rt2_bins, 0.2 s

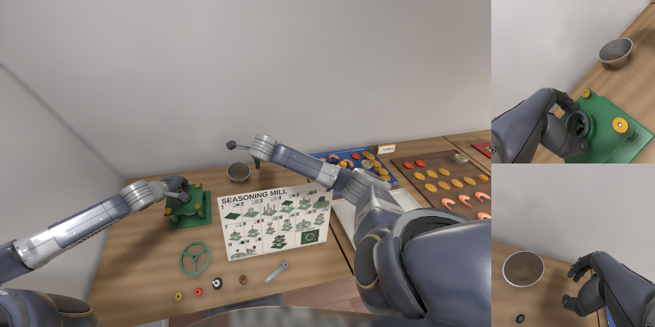R 523 -139 222, 0 0 -100, 93 -37 0, 32, tips 15 23 124, 24 70 125, 6 70 126, -10 40 66, -21 39 60. L 463 193 155, 1 1 -100, -97 25 -1, 54, tips 15 -10 124, 24 -79 126, 6 -78 124, -10 -42 56, -22 -42 51. Base. Camera 108 -12 763, 61 -10 -79, -17 -99 0

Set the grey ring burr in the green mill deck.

0 128 128 128 128 128 128 171 128 128 128 128 128 128 128 128 128 128 128 128 128 128 128 128 128 133 128 128 128 82 128 132 128 128 123 128 128 122 129 128 128 131 128 130 131 128 128 128
